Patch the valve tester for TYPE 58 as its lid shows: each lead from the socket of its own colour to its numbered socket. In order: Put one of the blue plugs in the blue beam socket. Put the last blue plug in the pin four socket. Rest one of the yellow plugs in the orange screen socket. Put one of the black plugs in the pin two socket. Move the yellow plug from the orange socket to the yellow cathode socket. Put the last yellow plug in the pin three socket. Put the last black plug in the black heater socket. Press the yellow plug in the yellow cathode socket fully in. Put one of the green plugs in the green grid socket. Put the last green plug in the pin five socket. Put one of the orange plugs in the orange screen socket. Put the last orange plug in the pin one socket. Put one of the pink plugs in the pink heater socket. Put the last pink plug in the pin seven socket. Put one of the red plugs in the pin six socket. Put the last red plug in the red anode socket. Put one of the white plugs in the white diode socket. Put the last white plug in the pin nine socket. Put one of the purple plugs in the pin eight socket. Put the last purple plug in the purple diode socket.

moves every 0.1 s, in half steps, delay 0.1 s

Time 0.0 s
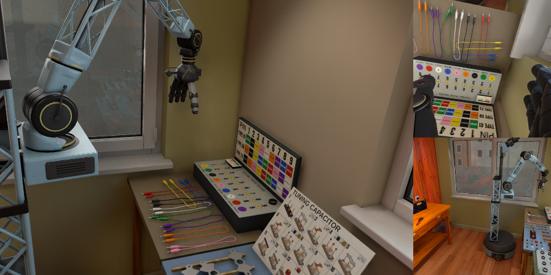C520 R487603644501600501451500587152t500408676i530590678m500590678r470590678e432474562

hold
Ri500503499r500503499
Ri500513494r500513494
Ri500520490r500520490
Ri500528482r500528482
Ri500522485r500522485
Ri500515489r500515489
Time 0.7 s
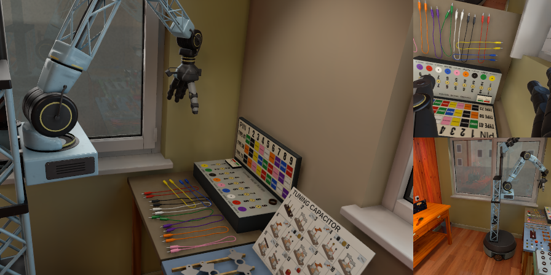C520 R487603644501600501451500587152t500407676i530617663m500590678r470617663e432474561

Ri500507494r500507494
hold
Ri500501499r500501499
R499500502
Ri500503497r500503497 B500500499
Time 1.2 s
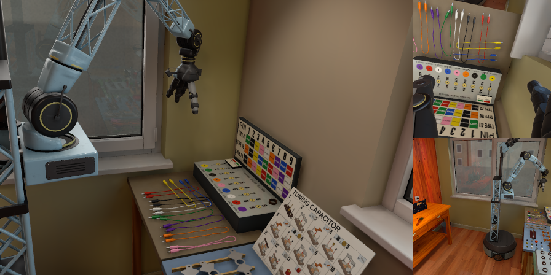C520 R487603644501600501452500587152t500407676i530622660m500590678r470622660e432474562

R499500502i500504496r500504496 B500500498
R497500500 B500500497
R496500502i500503497r500503497 B500500496
R495498503500498500500 B500500495
R495498506 B500500494
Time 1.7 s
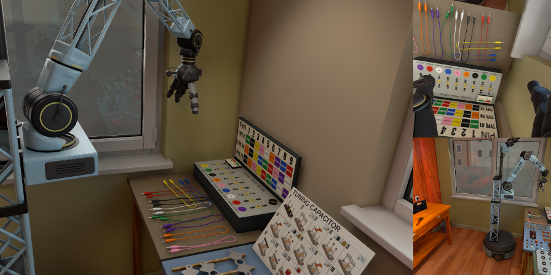C520 R487603643501600501452500588152t500407676i530621661m500590678r470621661e432474561

R494500508500498500500i500503497r500503497 B500500493
R491500508500498500500 B500500492
R488500508500496500500i500503497r500503497 B500500491
R485500511i500503497r500503497 B500500490
R484500513500496500500i500503497r500503497 B500500489
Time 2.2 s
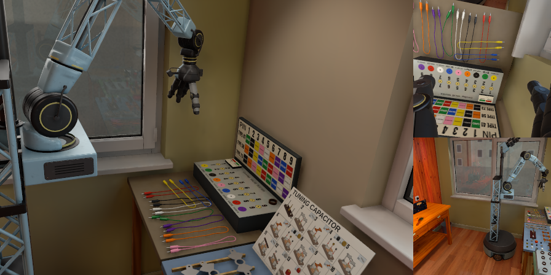C520 R488603642501600501453500588152t500407676i530618663m500590678r470618663e433474560

R484500516i500506494r500506494 B500500488
R482500516500496500500 B500500487
R479500519500496500500 B500500487
R478500521500494500500 B500500486
R476500522500494500500 B500500485
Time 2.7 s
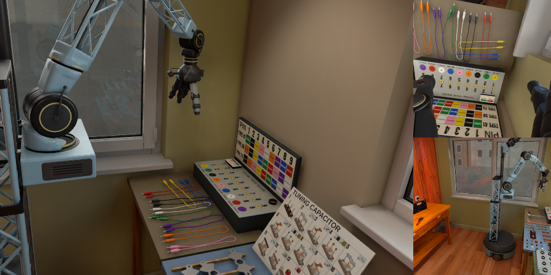C520 R489603642501600500453500588152t500407676i530619662m500590678r470619662e433474560

R475500521502494501500 B500500484
R475498521502494501500 B500500483
R474498522500494500500 B500500483
R473500527500494500500 B500500482
R469500528500494500500 B500500481
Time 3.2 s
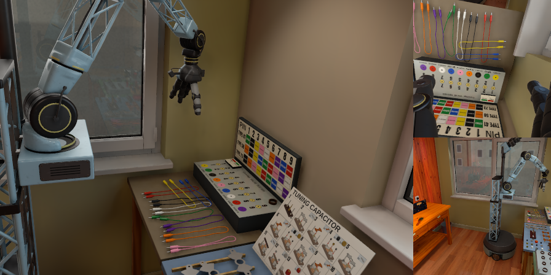C520 R490603641501600501454500589152t500407676i530619662m500590678r470619662e435474558

R469500528500494500500 B500500480
R467500527500492500500 B500500480
R466500532500492500500 B500500479
R466500532500492500500 B500500479
R466500532500492500500 B500500478
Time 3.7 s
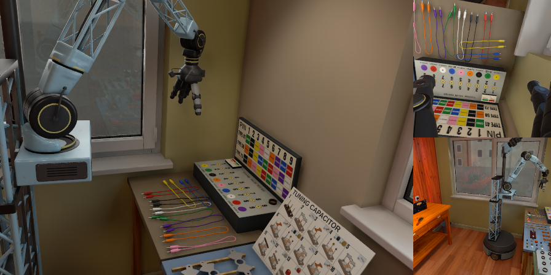C520 R491603640501600500454500589152t500407676i530619662m500590678r470619662e437475557

R462500533500492500500 B500500478
R462500533502490501500 B500500477
R461500535502490501500 B500500476
R461500535500492500500 B500500476
R459500536500492500500 B500500476
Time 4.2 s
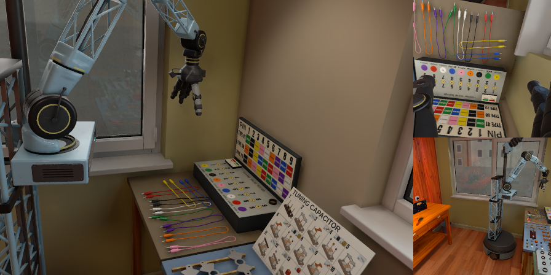C520 R491603640501600501455500589152t500407676i530619662m500590678r470619662e438475555

R458500538500490500500 B500500476
R458498538500490500500 B500500475
R458498538500490500500 B500500474
R458500541500490500500 B500500474
R458500541502490501500 B500500474
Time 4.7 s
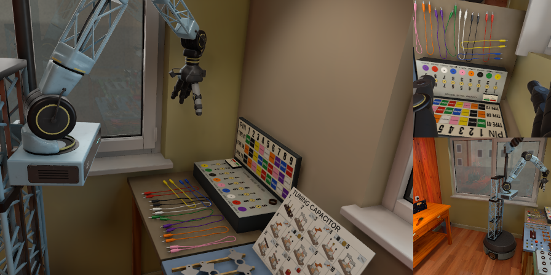C520 R491603639501600500455500589152t500407676i530619662m500590678r470619662e440476554

R456500541502490501500 B500500475
R454498540500490500500 B500500474
R454498540500488500500 B500500474
R456500541500490500500 B500500474
R457500540500490500500 B500500474
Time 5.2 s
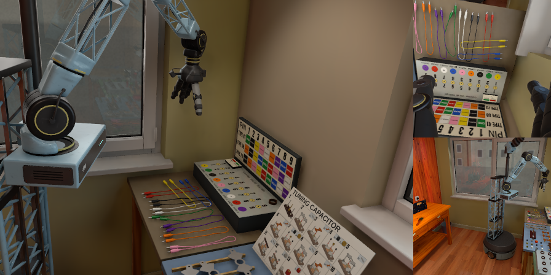C520 R492603639501600500455500589152t500407676i530619662m500590678r470619662e442477552

R454500543500490500500 B500500474
R454500543502490501500 B500500474
R456500541502490501500 B500500474
R457500540500490500500 B500500474
R454500540500488500500 B500500474
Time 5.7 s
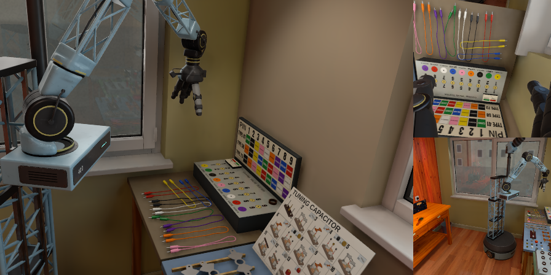C520 R492603639501600500455500589152t500407676i530619662m500590678r470619662e443478551

R453500541500488500500 B500500474
R456498541500490500500 B500500475
R457498540500490500500 B500500475
R456500541502490501500 B500500475
R457500540502490501500 B500500476
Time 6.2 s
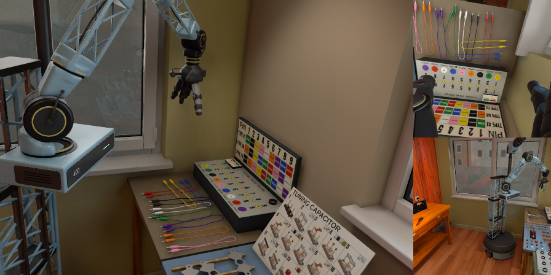C520 R491603640501600500455500589152t500407676i530619662m500590678r470619662e444478550

R458500538500490500500 B500500476
R457500540500490500500 B500500476
R458500538500490500500 B500500477
R459500536500490500500 B500500478
R459500536501492498500 B500500478
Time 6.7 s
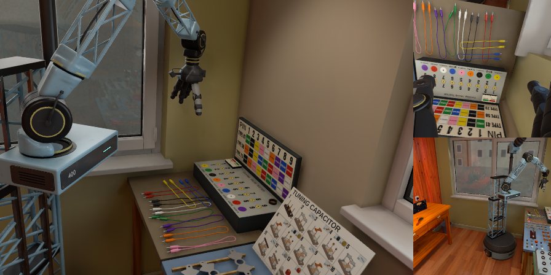C520 R491603640501600500454500589152t500407676i530619662m500590678r470619662e446480549

R459500536503492500500 B500500478
R462498533502492501500 B500500479
R462498533500490500500 B500500480
R465500533500490500500 B500500481
R463500532500492500500 B500500481
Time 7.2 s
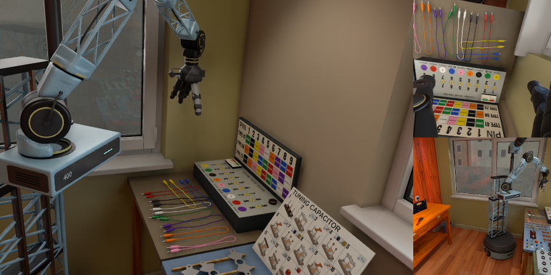C520 R490603641501600501454500589152t500407676i530619662m500590678r470619662e447480548

R467500530500494500500 B500500482
R467498530500492500500 B500500482
R466498529500492500500 B500500483
R468500526500494500500 B500500484
R471500525502494501500 B500500485
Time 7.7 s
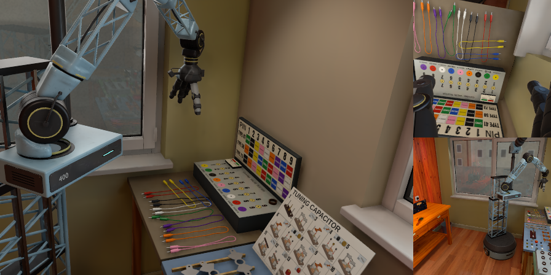C520 R490603641501600500454500589152t500407676i530619662m500590678r470619662e448481547

R471500525502494501500 B500500486
R472500524500494500500 B500500487
R474500522500494500500 B500500488
R476500522500494500500 B500500488
R479500519500494500500 B500500489
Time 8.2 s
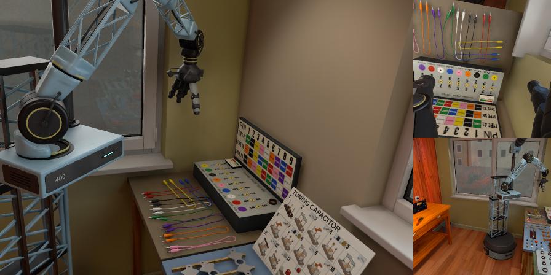C520 R489603642501600501453500588152t500407676i530619662m500590678r470619662e448482547

R480498517500494500500 B500500490
R479498516 B500500491
R482500516500496500500 B500500492
R483500514 B500500493
R487500513500496500500 B500500494
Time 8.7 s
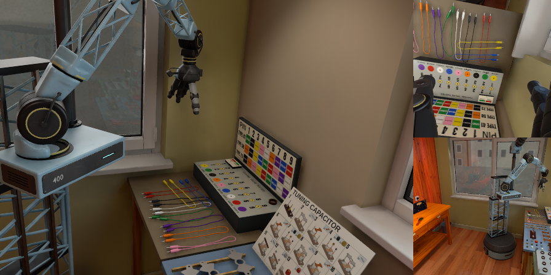C520 R488603643501600500452500588152t500407676i530619662m500590678r470619662e449482547

R488498511 B500500495
R488498508 B500500496
R489500507500498500500 B500500497
R492500506
R495500506 B500500499
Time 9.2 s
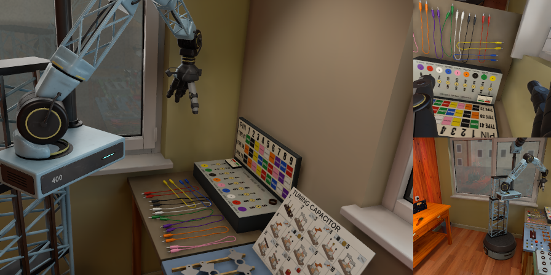C520 R487603644501600500452500587152t500407676i530619662m500590678r470619662e449483548

R501500498
R505500494 B498500500
R508498494 B496500500
R508498496 B495500500
R511500493 B493500500
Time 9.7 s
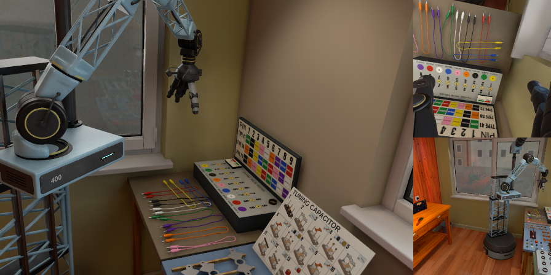C520 R487603644501600500452500588152t500407676i530619662m500590678r470619662e448483548

R516500490 B491500500
R516500490 B490500500
R516500490 B489500501
R521500487 B487500501
R526500485 B486500500
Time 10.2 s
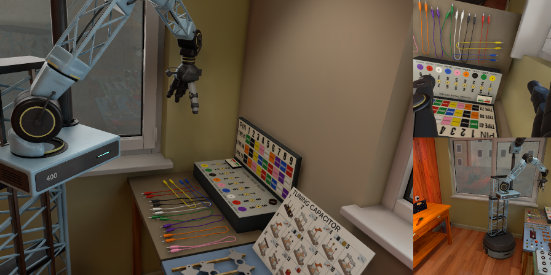C520 R487603644501600500452500588152t500407676i530619662m500590678r470619662e446483549

R526500485 B485500500
R527500483 B484500500
R527500483 B484500500
R528498485 B484500500
R530498483 B483500500
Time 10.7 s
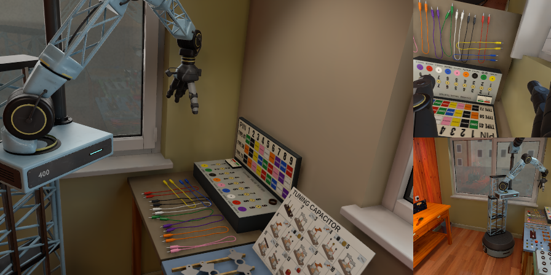C520 R487603644501600500452500587152t500407676i530619662m500590678r470619662e441484550

R530500483 B483500500
R526500485 B483500500
R528498485 B483500500
R530500483 B484500500
R526500485 B485500500
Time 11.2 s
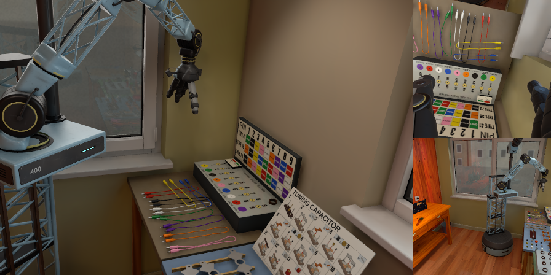C520 R487603644501600500452500588152t500407676i530619662m500590678r470619662e435485553

R524500486 B486500500
R524500486 B486500500
R521500487 B487500500
R517500488 B489500500
R515498492 B491500500
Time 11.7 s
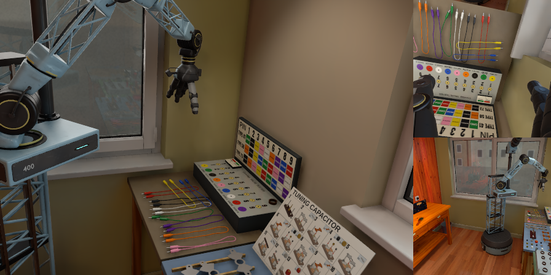C520 R487603644501600500452500588152t500407676i530619662m500590678r470619662e432486554

R514500493 B492500501
R511500493 B494500500
R507498495 B496500500
R507498495 B497500500
R504500495
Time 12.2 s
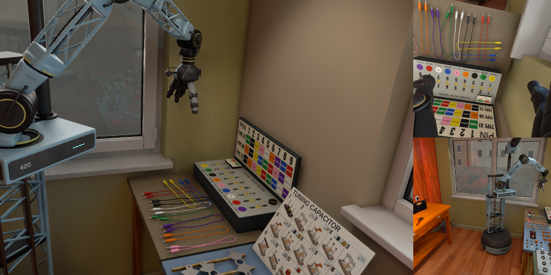C520 R487603644501600500452500588152t500407676i530619662m500590678r470619662e429487555

R501500496 B500500501
R502498494 B500500503
R505498494 B500500505
R504500495502502501500 B500500506
R506500492 B500500508
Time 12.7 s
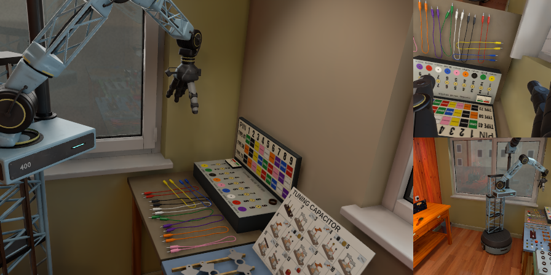C520 R486603645500600501451500587152t500407676i530619662m500590678r470619662e429487556

R510500485500502500500 B500500510
R510498485500504500500 B500500512
R511500483 B500500513
R516500477500504500500 B500500514
R520500473500506500500 B500500516
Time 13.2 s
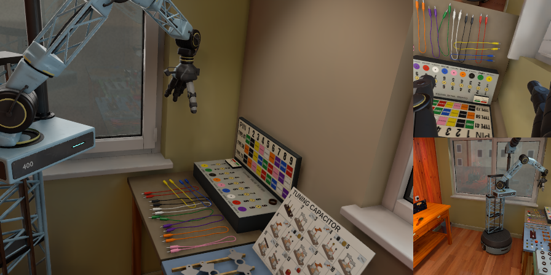C520 R485603646500600501450499586152t500407676i530619662m500590678r470619662e429486557

R521498471500506500500 B500500518
R523500469500506500500 B500500519
R525500466500506500500 B500500520
R529500462500508500500 B500500521
R530500460498508499500 B500500522
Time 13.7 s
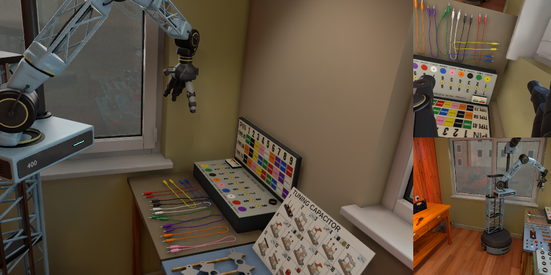C520 R483603648500600501449499586152t500407676i530619662m500590678r470619662e428486558

R532500459498508499500 B500500522
R533500457500508500500 B500500523
R534498456500510500500 B500500524
R536498454500510500500 B500500525
R536500454500510500500 B500500525
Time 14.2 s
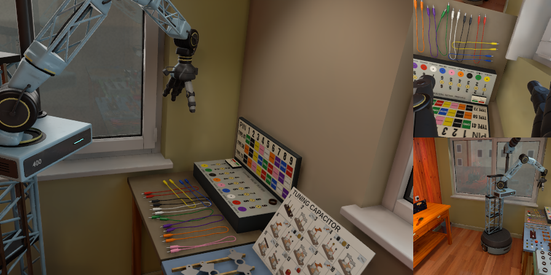C520 R483603649500600501449499586152t500407676i530619662m500590678r470619662e427484560

R538500451500510500500 B500500525
R538498451500510500500 B500500525
R538498451500510500500 B500500525
R538500451500510500500 B500500525
R539500449498510499500 B500500525
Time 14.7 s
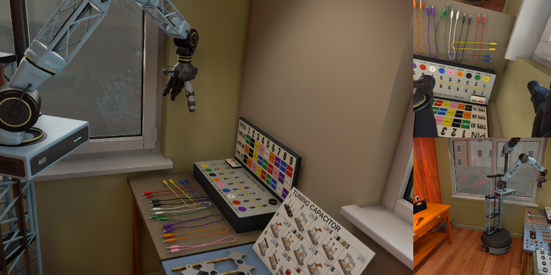C520 R482603649500600501449499586152t500407676i530619662m500590678r470619662e425483562

R539500449498510499500 B500500525
R538500451500510500500 B500500524
R538500451500508500500 B500500523
R538500451500508500500 B500500522
R536500454500510500500 B500500521
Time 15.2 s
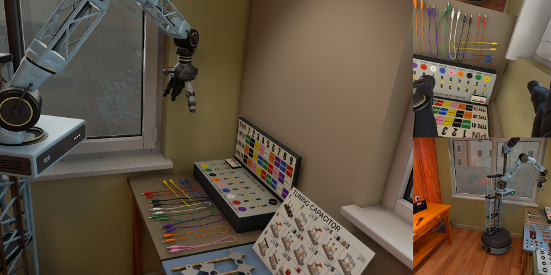C520 R483603648501600501448500586152t500407676i530619662m500590678r470619662e424483563

R534500456500510500500 B500500521
R533498457500508500500 B500500520
R532498459500508500500 B500500518
R530498460500508500500 B500500516
R529500462500508500500 B500500515
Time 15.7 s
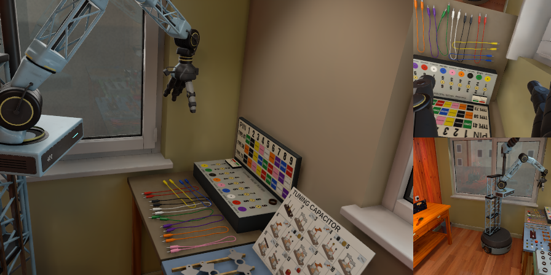C520 R484603647500600501449499586152t500407676i530619662m500590678r470619662e424482563

R525500466498506499500 B500500514
R523500469498506499500 B500500513
R520500473500506500500 B500500511
R519500474500506500500 B500500509
R518500476500504500500 B500500507
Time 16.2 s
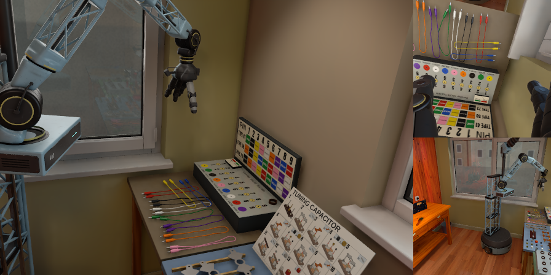C520 R485603646501600501450499587152t500407676i530619662m500590678r470619662e423481563

R515500482500504500500 B500500505
R513500485 B500500504
R510500488500502500500
R505500491500502500500
R504500493
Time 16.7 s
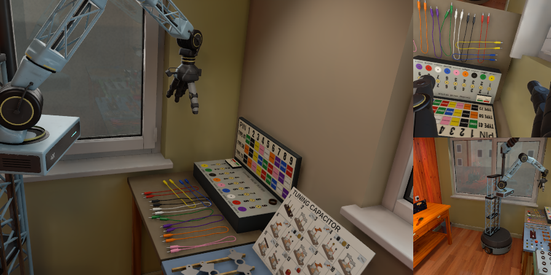C520 R487603644501600501451499587152t500407676i530619662m500590678r470619662e423481563

R504500493500502500500
hold
hold
hold
R495502491
R488506480500502500500
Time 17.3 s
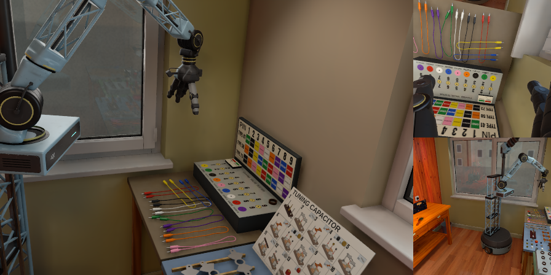C520 R487603643501600501452499588152t500407676i530619662m500590678r470619662e423481562

R478512461
R469516446500504500500
R458522429500506500500
R451526415499506502500
R444530404499506502500
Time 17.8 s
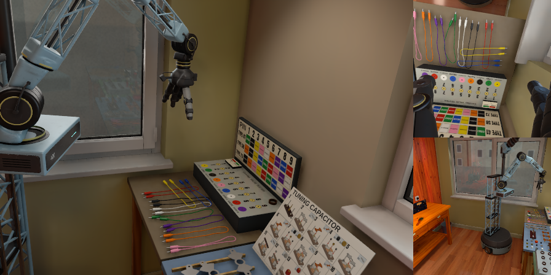C520 R480608629501600501456500590152t500407676i530619662m500590678r470619662e415475555

R444532402499508502500
R444530404499508502500
R448528410499506502500
R456526422499504502500
R464520437499504502500
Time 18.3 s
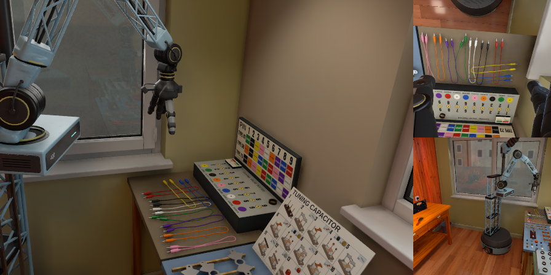C520 R466616605500600501461500592152t500407676i530619662m500590678r470619662e403468546

R473514457499504502500
R483508473
R493504486
hold
R500500500
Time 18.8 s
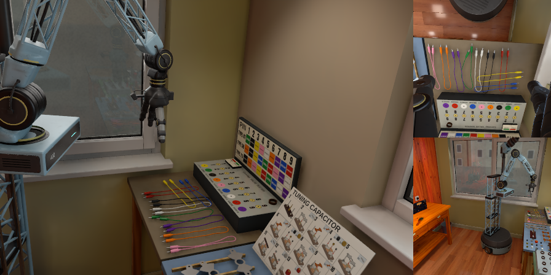C520 R461619596500600500463500593152t500407676i530619662m500590678r470619662e400467544

hold
Rt500502500m500499500
R503504505500498500500t500505500m500495500
R506508515500494500500t500508500m500492500
R511516530497488500500t500510500m500490500
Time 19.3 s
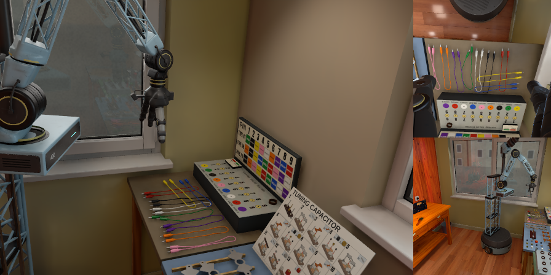C520 R461619597500600500462500592152t500411676i530619662m500587679r470619662e401468545

R515522544496480502500t500511499m500490499
R521530556496474502500t500509499m500489499
R525534567496470502500t500507500m500489500
R525538573496468502500t500506500m500489500
R527538574496468502500t500506500m500489500
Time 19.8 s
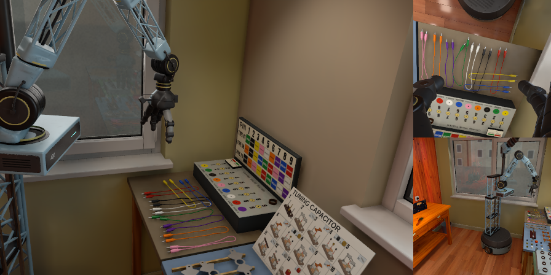C520 R465626609499600497446502584124t500424676i530619662m500571678r470619662e413473551

R527540574496468505500t500507500m500489500
R527538574496468505500t500508500m500489500
R528540575497468503500t500508500m500489500
R527538577497466503500t500509500m500488500
R527538574496466505500t500509499m500488495
